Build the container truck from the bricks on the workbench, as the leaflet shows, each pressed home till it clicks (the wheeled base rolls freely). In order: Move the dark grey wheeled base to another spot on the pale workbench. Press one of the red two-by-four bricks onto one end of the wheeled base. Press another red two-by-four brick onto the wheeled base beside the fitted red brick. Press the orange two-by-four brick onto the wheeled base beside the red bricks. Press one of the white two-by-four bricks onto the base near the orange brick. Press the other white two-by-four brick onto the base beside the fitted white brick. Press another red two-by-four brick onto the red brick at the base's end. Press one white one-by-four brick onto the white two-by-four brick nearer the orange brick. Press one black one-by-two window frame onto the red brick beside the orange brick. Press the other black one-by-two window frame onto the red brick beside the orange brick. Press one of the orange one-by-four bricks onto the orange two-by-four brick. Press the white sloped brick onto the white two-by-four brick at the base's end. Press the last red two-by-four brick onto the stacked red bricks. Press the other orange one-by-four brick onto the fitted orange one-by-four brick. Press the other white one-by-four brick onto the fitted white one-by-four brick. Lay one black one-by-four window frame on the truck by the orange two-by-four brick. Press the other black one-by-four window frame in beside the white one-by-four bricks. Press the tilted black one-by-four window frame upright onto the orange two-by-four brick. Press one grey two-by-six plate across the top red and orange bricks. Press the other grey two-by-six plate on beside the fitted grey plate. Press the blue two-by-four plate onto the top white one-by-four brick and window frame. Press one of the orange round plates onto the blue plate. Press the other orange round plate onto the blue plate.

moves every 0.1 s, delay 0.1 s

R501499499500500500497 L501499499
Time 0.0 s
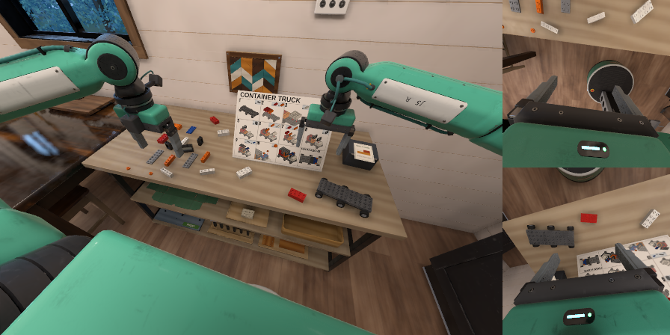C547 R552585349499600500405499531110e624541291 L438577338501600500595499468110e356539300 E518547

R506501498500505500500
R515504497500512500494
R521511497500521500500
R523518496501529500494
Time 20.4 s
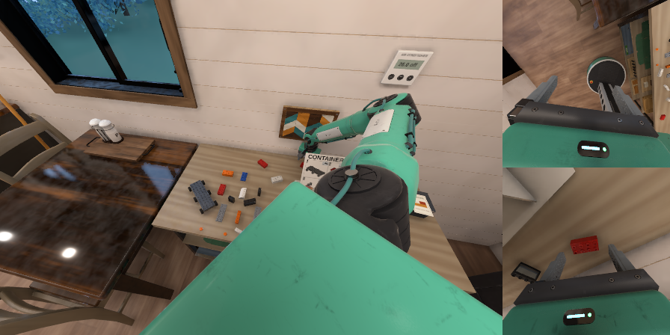C549 R585687424509599512418500558085e602566357 L375577223500600501570499571110e373539131 E454549

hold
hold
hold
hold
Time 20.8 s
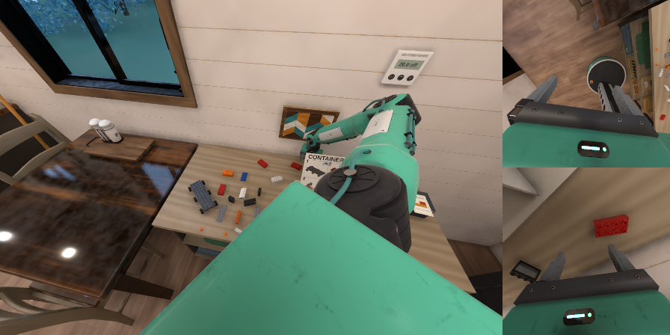C549 R586687424508599512418500557085e602566357 L375577223500600501570499571110e374539131 E454549

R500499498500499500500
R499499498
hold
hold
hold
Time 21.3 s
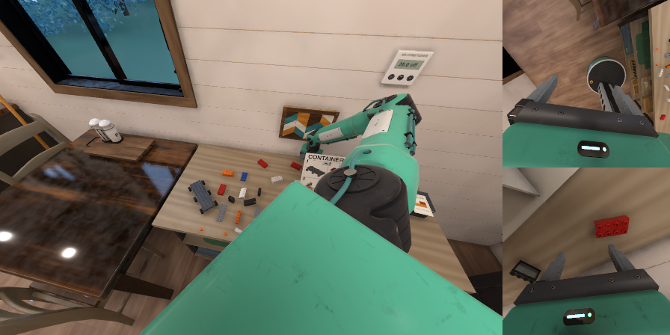C549 R586687424508599512418500557085e602566357 L375577223500600501570499571110e374539131 E454549

R492492500499501501500
R484487501496501503500
R474491502493501505500
R466499503491501506500
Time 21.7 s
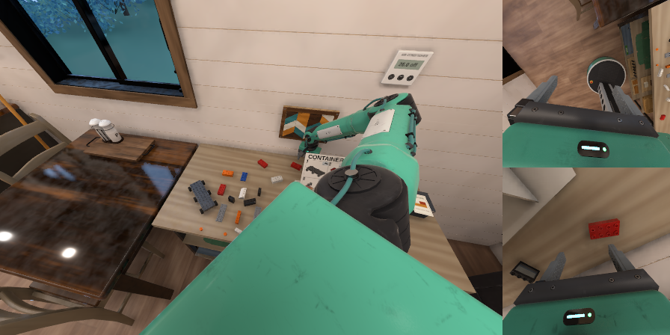C549 R582684424506600508418500557085e602566357 L375577223500600501570499571110e374539131 E454549

R470506503494500504500e479510514
R481510502497500502500
R492506501
hold
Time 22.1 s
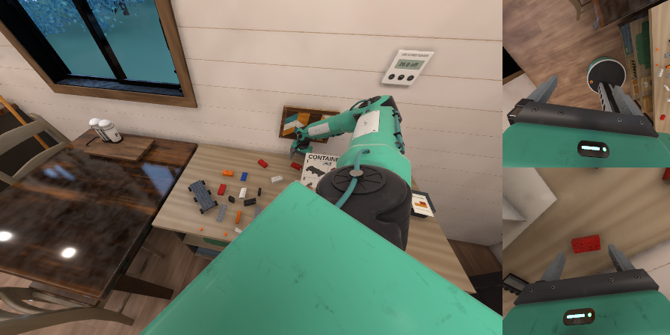C549 R571687426500600500418500558085e595569361 L376577222500600501570499571110e374539131 E454549

hold
hold
R500511499
R501522499
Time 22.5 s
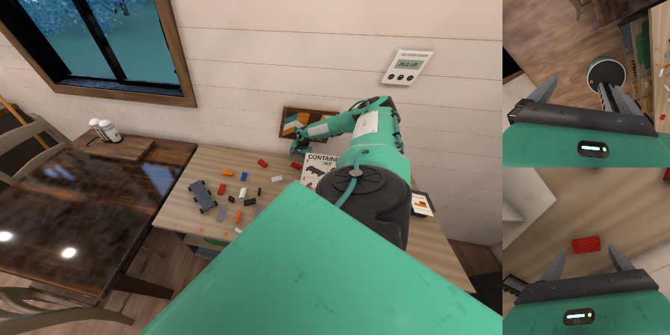C549 R571688426500600500418500558085e594570362 L376577223500600501570499571110e374539131 E454549

R501523499
R501517499
R500509498501500500500
R500502498
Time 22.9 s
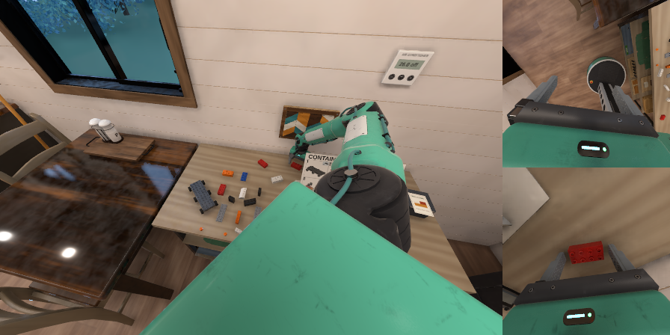C549 R571697425500600500418500558085e590575363 L376577222500600501570499571110e374539131 E454549

hold
R501498499500500500465
hold
R500499500
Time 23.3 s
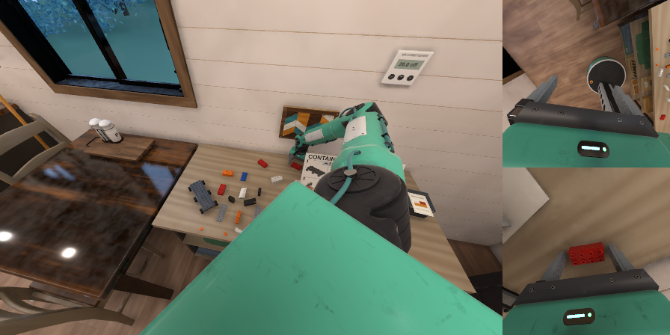C549 R571698425500600500418500558073e590576364 L376577222500600501570499571110e374539131 E454549

hold
hold
hold
R494483497500499500500
R484467495500497500500
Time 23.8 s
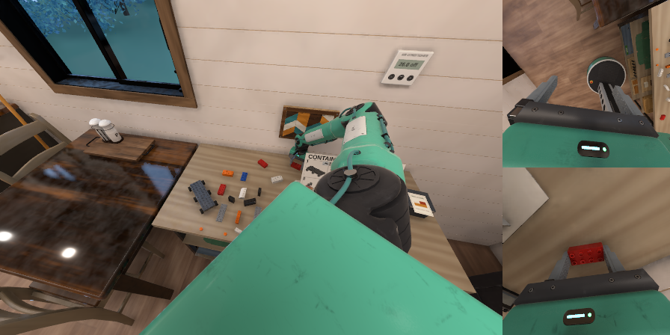C549 R571698426500600500418500558063e589576364 L376577222500600501570499571110e374539131 E454549

R466465490500493500500
R448472485500490500500
R438481483500487500500
R436489483500486500500
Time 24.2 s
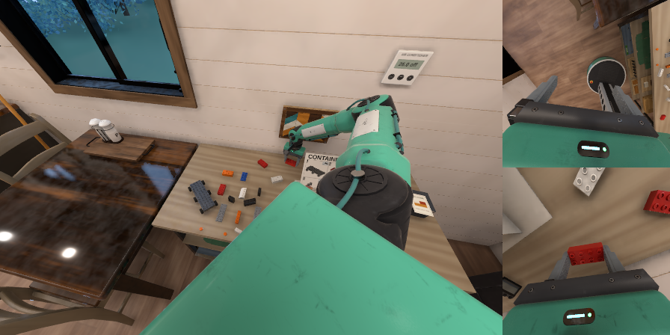C549 R557685422500600500413500549063e594569362 L375577223500600501570499571110e373539131 E454549

R436495483500486500500e476502513
R437497483500485501500e471504515
R436497482500484501500e468507515
R435498482500483500500e465510514
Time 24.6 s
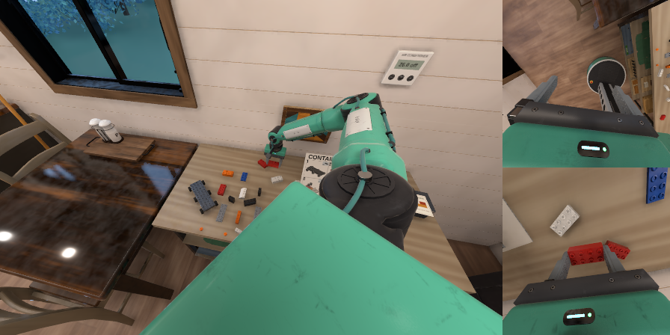C549 R529682415500600501404500529063e585570367 L376577222500600501570499571110e374539131 E454549

R435498482500483500500
R436498482500483500500
R437498482501483500500
R436498482501483500500
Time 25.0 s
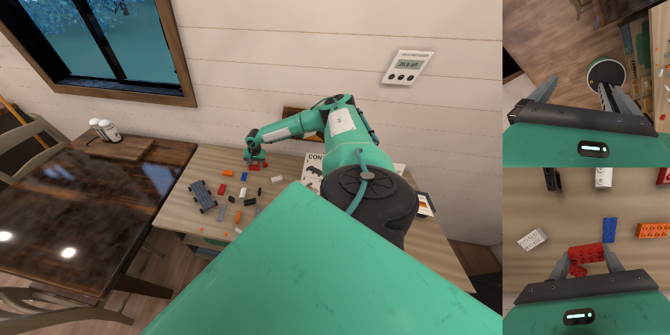C549 R501681407500600501400500504063e570574373 L376577222500600501570499571110e374539131 E454549

R435498482500484500500
R437498483500484500500e448507505
R436498482500484500500e445507502
R436498483501484500500e443507499
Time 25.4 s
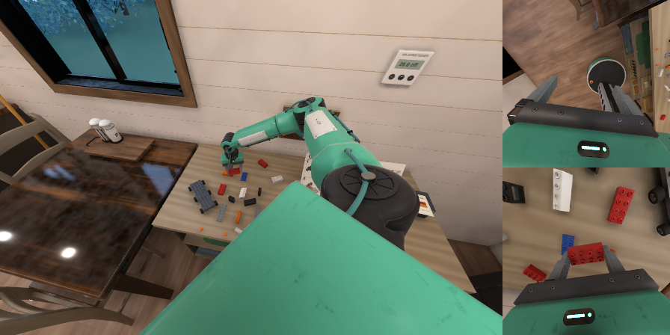C549 R470681399501600501403501476063e543578376 L376577222500600501570499571110e374539131 E454549

R437499482501485500500
R438500482500486500500
R438502482500486500500
R441505484500488500500
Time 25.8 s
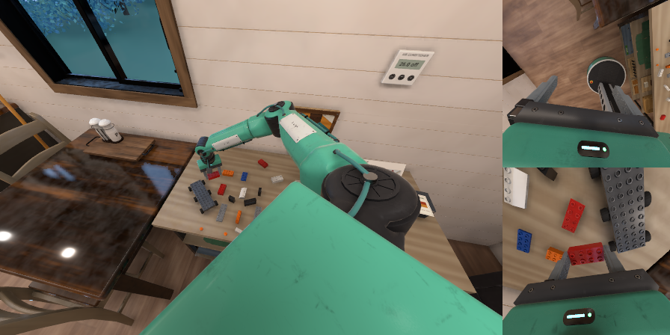C549 R446681392501600502410501457063e525581374 L376577222500600501570499571110e374539131 E454549

R454509487500492501500
R471510491501495501500
R487506496501497501500
hold
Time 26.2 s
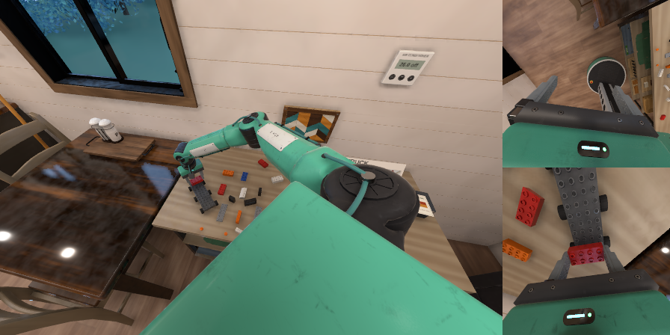C549 R425685387500600502417501445063e506586367 L376577222500600501570499571110e375539131 E454549

R502500500
hold
R501499500
hold
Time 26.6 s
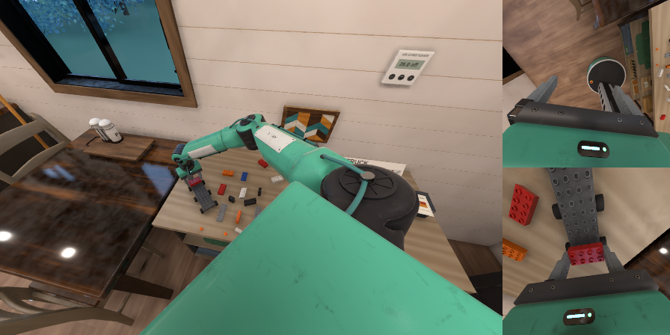C549 R424685386500600502417501444063e504587366 L376577222500600501570499571110e375539131 E454549

R502499501
R502499502
hold
hold
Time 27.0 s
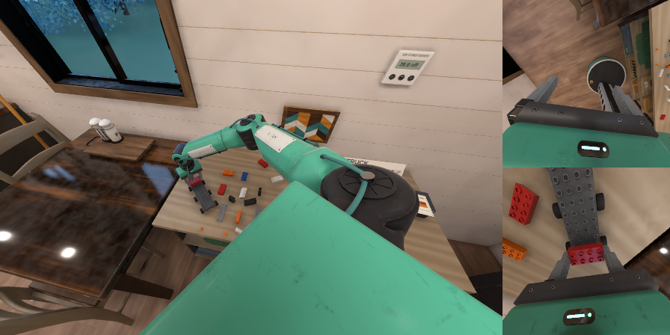C549 R424685387500600502417501444063e505587366 L376577222500600501570499571110e375539131 E454549

hold
R502503499499500500500
R502507499
R502507499
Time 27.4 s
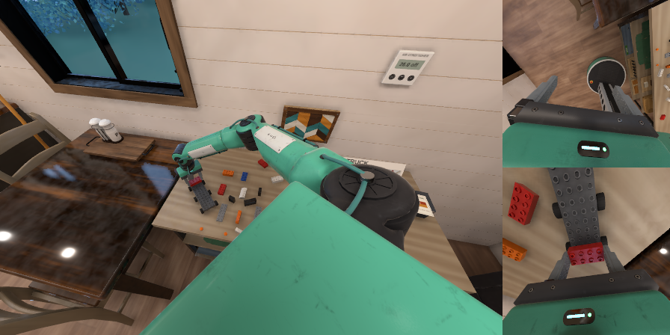C549 R424686387500600501417501444063e504588366 L376577222500600501570499571110e375539131 E454549

R501505500
R501507500
R502510499
R502514498
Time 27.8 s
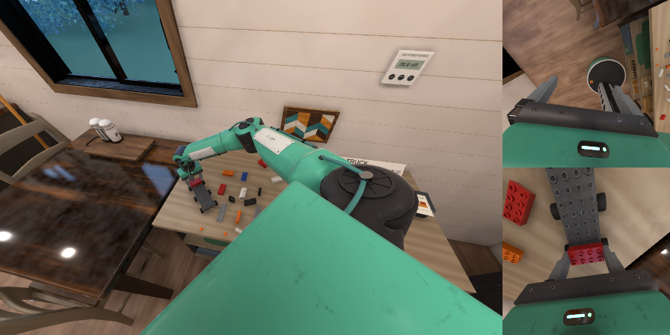C549 R424688387500600501417500444063e503589365 L376577222500600501570499571110e374539131 E454549

R502518498
hold
R503516497499500499500
hold
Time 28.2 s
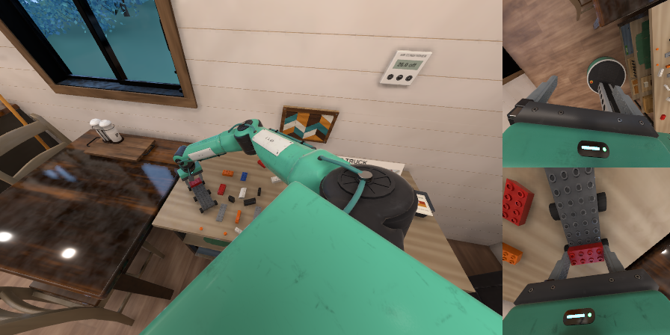C549 R423689388499600501417500444063e501591365 L375577223500600501570499571110e374539132 E454549

hold
hold
hold
R503507497
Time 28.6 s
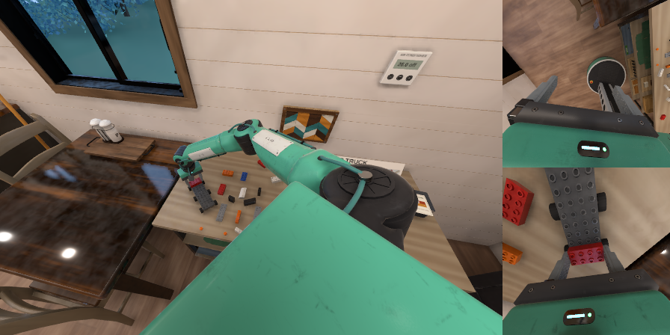C549 R423689389499600501417500444063e501591365 L375577223500600501570499571110e374539132 E454549

R503500497500500499510
R502499498
R502499498
hold
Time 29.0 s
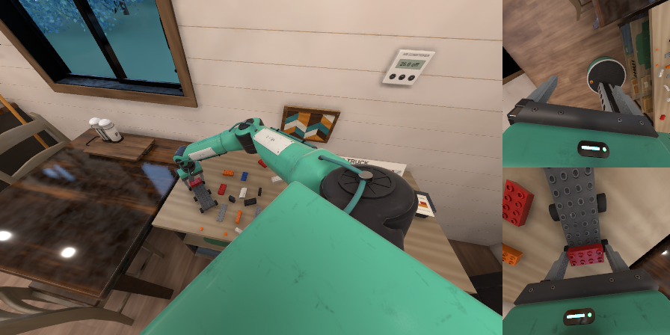C549 R424689387500600501417500444073e504590364 L376577222501600501570499571110e375539131 E454549

R502494499
R502483500
R505473503500502500503
R526475513500510500500
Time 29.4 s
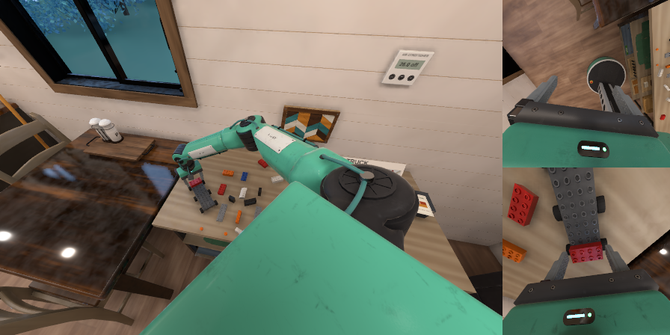C549 R424684387500600501417501444073e504588366 L376577222500600501570499571110e375539131 E454549

R550484522499519500500
R563491528499524501500
R565497529500525501504e551490513
R564501528500527500500
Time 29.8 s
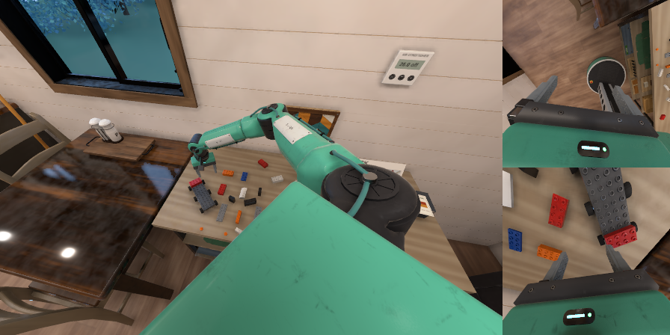C549 R445678396500600501405500470080e522581373 L376577222500600501570499571110e375539131 E454549

R561501527500528500503
R560502527500528500500
R560502526500528500500
R560502526500529500500
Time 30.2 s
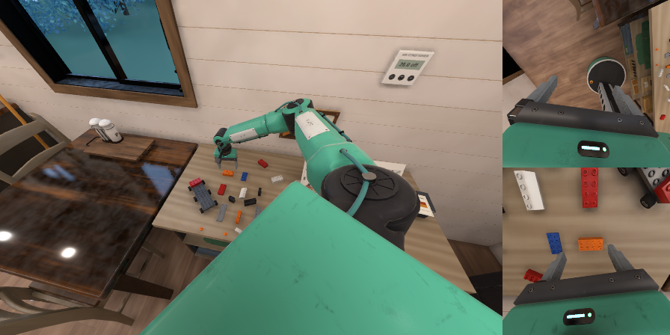C549 R471679409500600501401500512083e543579376 L376577222500600501570499571110e375539131 E454549

R558502526500528500500
R558504526500527500500e530496496
R557504525500526501500e525497497
R557505525500524500500
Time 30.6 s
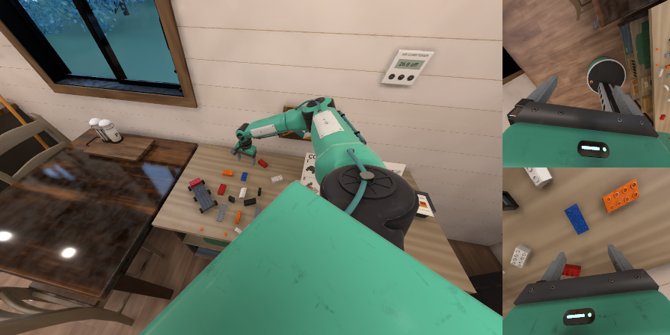C549 R496681420500600500414500552083e559577375 L376577222500600501570499571110e374539131 E454549

R556508524500521500500
R545512519501516500500
R531513513501510500500
R516508507500505500500
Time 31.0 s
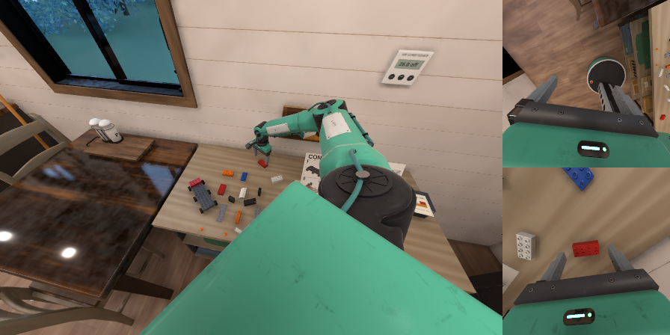C549 R517686430500600500432500574083e568578372 L376577222500600501570499571110e374539131 E454549

hold
hold
hold
hold
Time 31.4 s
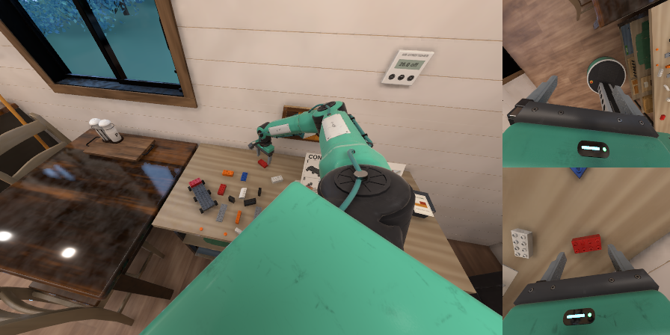C549 R519687431500600500434500575083e568579372 L376577222500600501570499571110e374539131 E454549

hold
R500500498
hold
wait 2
R499511499
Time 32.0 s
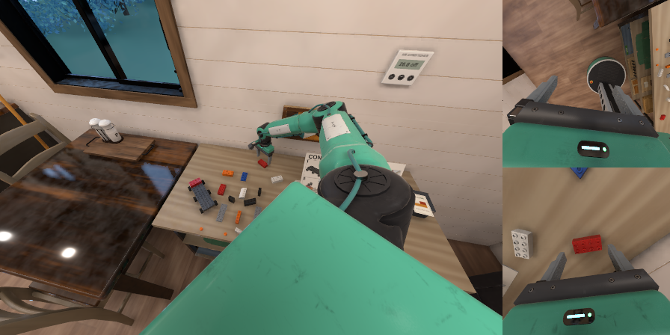C549 R519687431500600500434500575083e568579372 L376577222500600501570499571110e374539131 E454549

R498522499
R499524499
R500518500
R500510499
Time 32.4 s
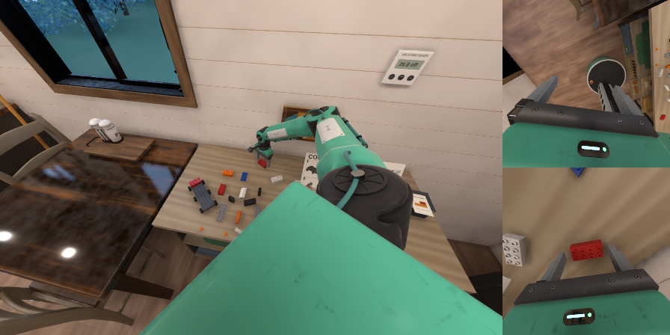C549 R519695431500600500434500576083e564584372 L376577222500600501570499571110e374539131 E454549

hold
hold
R501498499501500500467
hold
